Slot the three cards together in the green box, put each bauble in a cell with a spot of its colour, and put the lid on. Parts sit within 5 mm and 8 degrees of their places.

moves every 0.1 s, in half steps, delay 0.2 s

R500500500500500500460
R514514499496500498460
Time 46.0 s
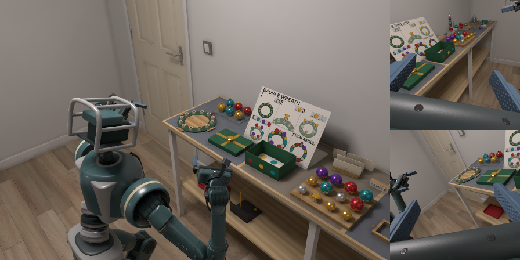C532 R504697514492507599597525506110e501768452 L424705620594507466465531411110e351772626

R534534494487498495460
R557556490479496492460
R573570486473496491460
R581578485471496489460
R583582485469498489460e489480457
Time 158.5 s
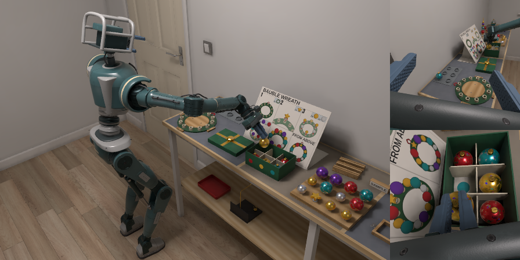C532 R575744612556572459441500419012e490680590 L409665770592507461461531413110e336732779

R500544500
R500532500
R500524500
R500518500
hold
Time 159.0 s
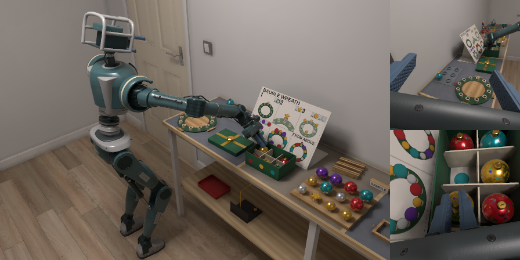C532 R575756612556572459441500419012e492683593 L409665770592507461461531413110e336732779

hold
hold
hold
R500498500500500500509
hold
hold
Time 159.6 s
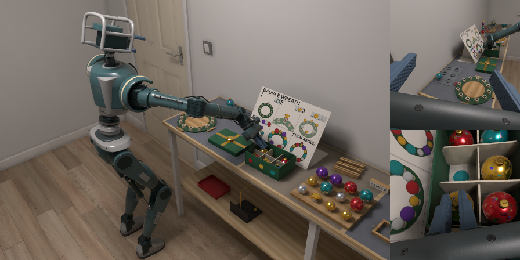C532 R575757612556572459441500419012e492684593 L409665770592507461461531413110e336732779

hold
R500496500
R500472500
R498442504500500500505
R494420519500496500500
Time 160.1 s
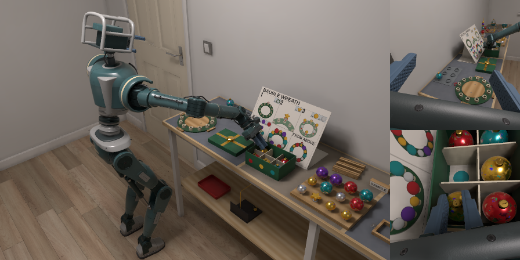C532 R575755612556572459441500419021e492683592 L409665770592507461461531413110e336732779

R488416541500492500500e491470489
R479436571500486500500
R472462595500482502500
R467480606500480502500
R467484610500478500500
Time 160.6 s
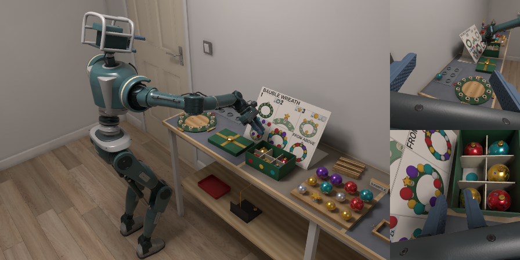C532 R571738627560572465449500414026e491678591 L409665770592507461461531413110e336732779

R465488610500478500500
R467488610500478500500
R467490608500478500500e519484550
R467492608500478500500e520486558
R465494610500478500500e519488562
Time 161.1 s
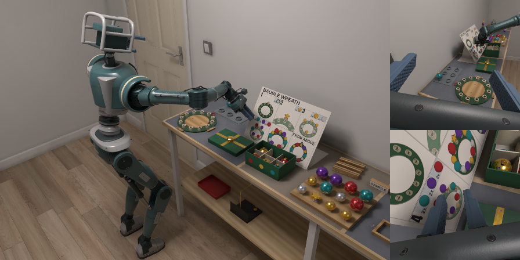C532 R563734656566572477467500405026e496675602 L409665770592507461461531413110e336732779

R465498610500478500500e517494565
R465502610500478500500e513492565
R465504610500478500500
R465508610500478500500
R465512610500478500500
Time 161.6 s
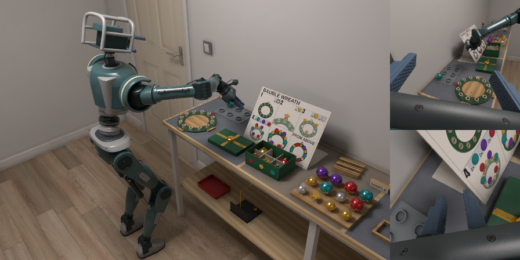C532 R554734686569572491487500401026e500673620 L409665770592507461461531413110e336732780

R465514608502478500500
R465516608502478500500e498506577
R465520608500478500500
R465524608500478500500
R465524608500478500500
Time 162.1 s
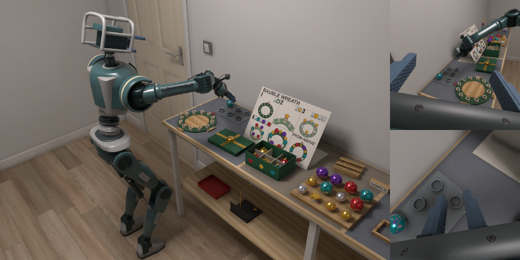C532 R545738715569572505507500400026e501675641 L409665770592507461461531413110e337732779

R467522608500478500500
R465522606500478500500e474518579
R466522600502480500500e472516573
R472518579502484500500
R482512556500488500500
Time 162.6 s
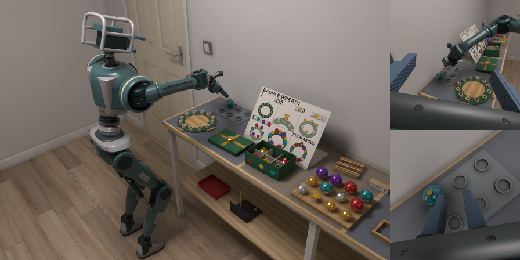C532 R536744743567572518526500403026e495681662 L409665770592507461461531413110e336732780

R491506529500492500500
R497502510
hold
hold
R517510506
R533522513
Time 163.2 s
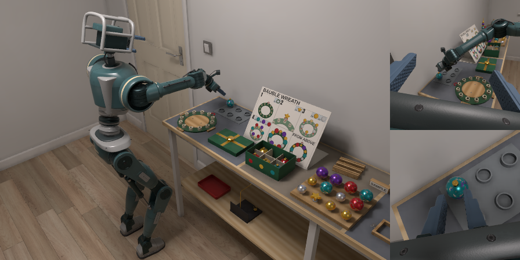C532 R534746751566572522532500405026e492683667 L409665770592507461461531413110e336732780

R546530517
R548532517
R536530514
R521526508
R511522505
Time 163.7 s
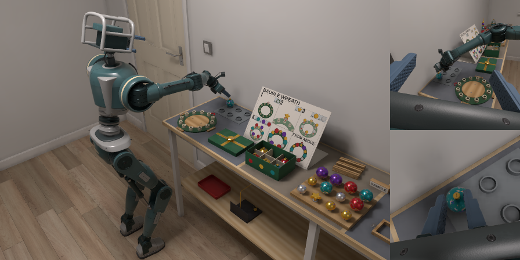C532 R543752754566572522532500405026e488690674 L409665770592507461461531413110e336732780

R504520502
R500512500
hold
hold
R502500500500500500495
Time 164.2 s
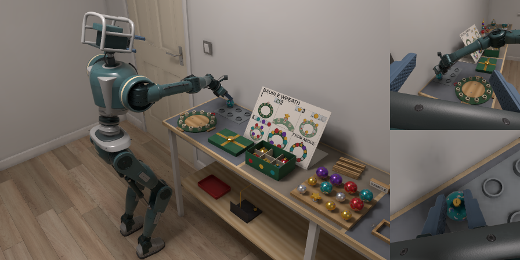C532 R545757755566572522532500405026e487693675 L409665770592507461461531413110e336732780

hold
R500500500500500500495
R498500500
R500502500500500500495
R500502500
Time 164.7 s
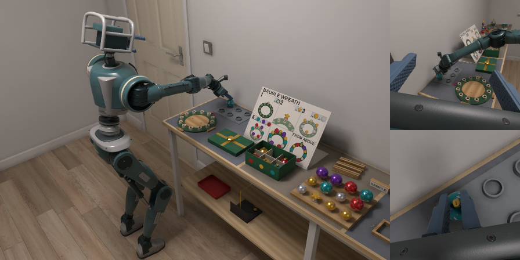C532 R545757755566572522532500405017e487693675 L409665770592507461461531413110e336732780

R498502500500500500497
hold
R500502500500500502497
R500502500500500502497
R500502500500500500497
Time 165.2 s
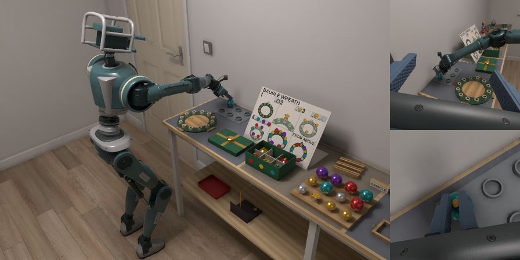C532 R545757755566572522532500405012e487693675 L409665770592507461461531413110e337732779

R498502502500500500497
hold
R498502502500500500497
hold
R500498500
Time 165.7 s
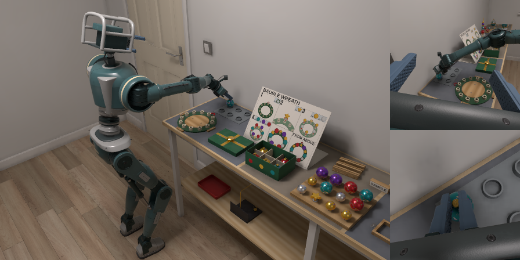C532 R545757755566572522531499405012e487693675 L409665770592507461461531413110e337732779

R500474500
R500442500
R502410500
R501398494
R505404467500504500500
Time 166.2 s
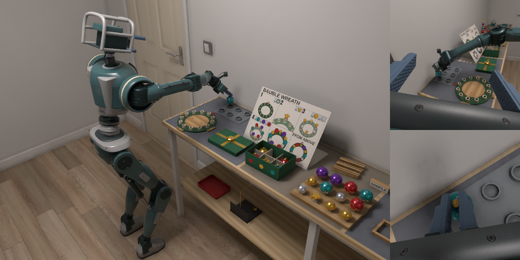C532 R545746755566572522532500405012e489687673 L409665770592507461461531413110e336732780

R506418439500508500500
R509444413500512502500
R511466396500514502500e533458410
R512480386500514500500
R510482384500514500500
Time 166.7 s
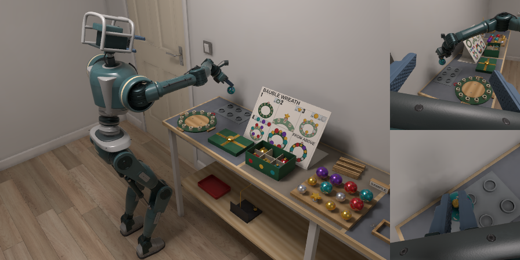C532 R547727738567572517525500403012e497674656 L409665770592507461461531413110e337732779

R510482386498514500500
R512480386498516500500
R514482386500516502500
R516486386500514502500
R518486387500514500500e493494410
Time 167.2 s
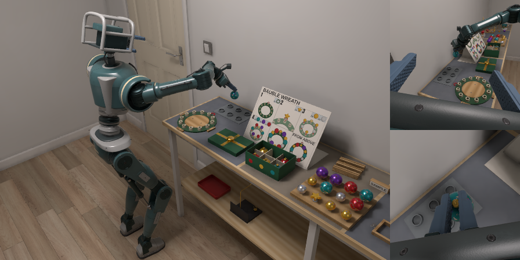C532 R549722708569572509512500401012e500669630 L409665770592507461461531413110e337732779

R520488387498514500500e487494413
R525490389498516500500e483500415
R527494389500516500500e480506420
R531498390500514500500
R533498392500514500500
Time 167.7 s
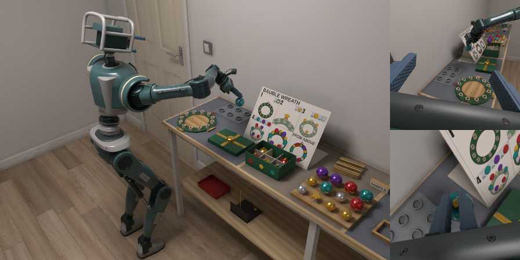C532 R555719678569572499499500400012e497669606 L409665770592507461461531413110e337732779

R535502394500514500500
R539504393500514500500
R543506393498514500500
R545508395498516500500
R548510398500516500500
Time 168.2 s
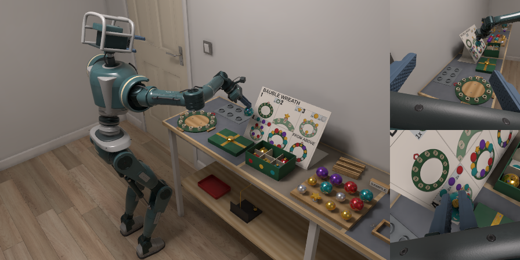C532 R564719649569572491486500401012e489674589 L409665770592507461461531413110e337732779

R548514400500514500500
R548516400500514500500e481504476
R550514398500514498500
R550512400500514498500
R548518400500514500500
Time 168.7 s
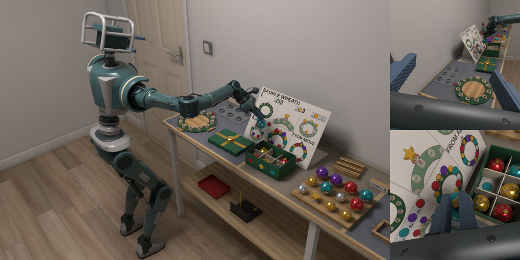C532 R577723622567572481473500404012e484677582 L409665770592507461461531413110e337732779

R545530411500512500500
R536544426500510500500
R522552458
R508548483
R502530498
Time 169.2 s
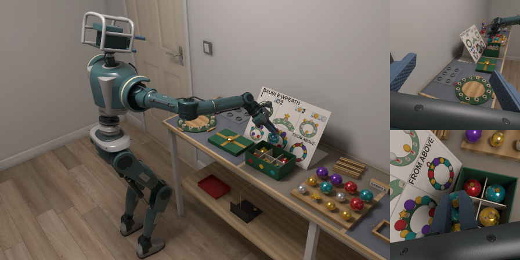C532 R587732601564572475464500407012e484680582 L409665770592507461461531413110e336732779

hold
hold
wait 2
R498520500
R496540500
R498552500
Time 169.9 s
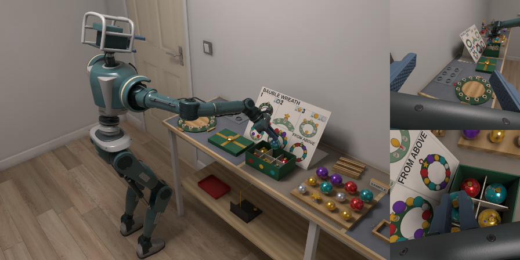C532 R587736600565572475464500407012e485680583 L409665770592507461461531413110e337732779

R500554502
R500554502
R500552500e512506515
R500544500e512504515
R500534500e509504513
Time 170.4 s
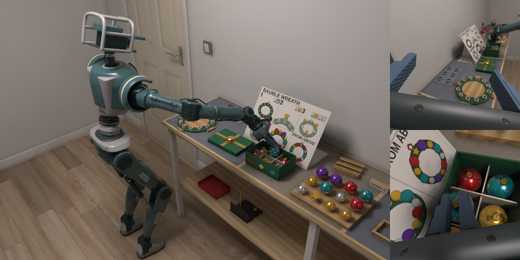C532 R586750600565572475464500407012e487683586 L409665770592507461461531413110e337732779

R498524500
R498516500
R500508498
hold
R500500500
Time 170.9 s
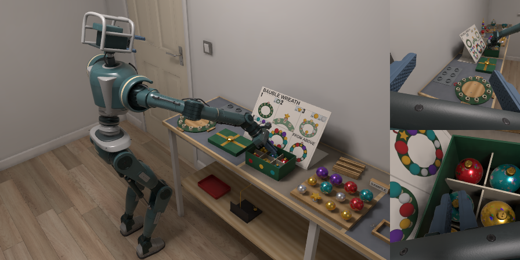C532 R586757601565572475464500407012e489684588 L409665770592507461461531413110e336732780

hold
R500500500500500500510
R500500500500500500509
hold
hold
R500494500
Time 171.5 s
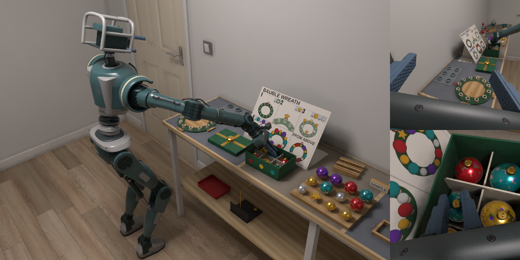C532 R586758600565572475464500407021e489684588 L409665770592507461461531413110e336732780

R500470500
R498444502500500500539
R483424514500498500500
R463420528500496500500
R439446547500492498500
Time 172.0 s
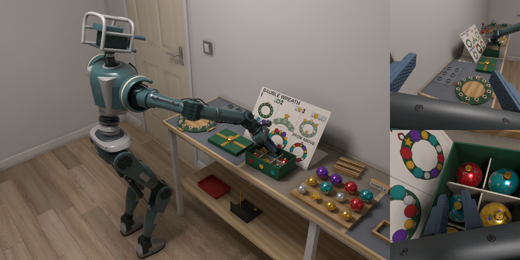C532 R586750601565572475464500407026e486682584 L409665770592507461461531413110e337732779

R422478560500488500500
R413496567500486500500
R411500570500486500500
R409502572500486500500
R409504572500486500500
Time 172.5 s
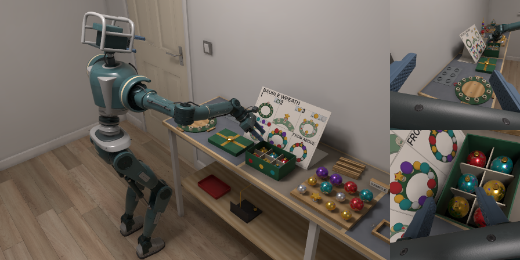C532 R568740615567572482473500404060e477683574 L409665770592507461461531413110e337732779

R409504570500486502500
R409504570500486502500
R409504570500486500500
R411504570500486500500
R414510565500488502500e525490524 Le502500500
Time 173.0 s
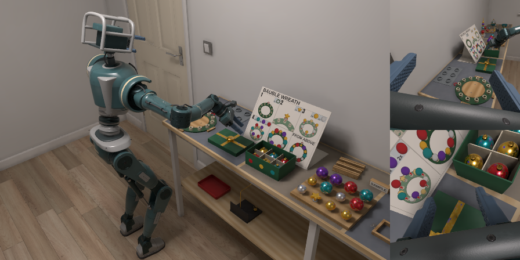C532 R544740634569571490486500401060e476683573 L409665770592507461461531413110e337732779

R424520560500488502500
R450532539500492500500
R476542517
R492530505
hold
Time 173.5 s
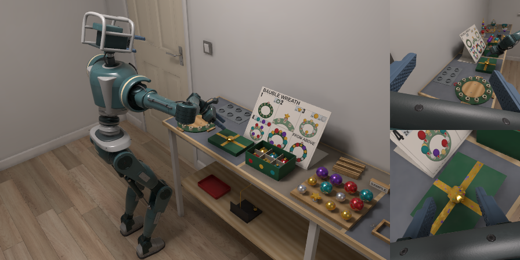C532 R526745649570571497495500400060e483682580 L409665770592507461461531413110e337732779

hold
hold
R516520500
R530540501
R538554500
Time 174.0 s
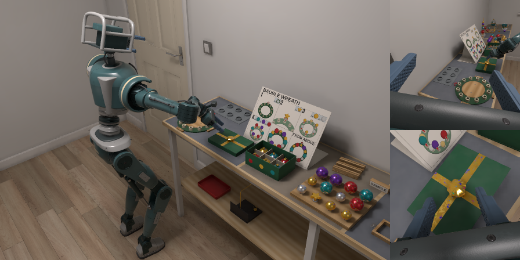C532 R526748649570571497495500400060e484683581 L409665770592507461461531413110e337732779

R540556500
R534548500
R524536499
R518526500
R516522498
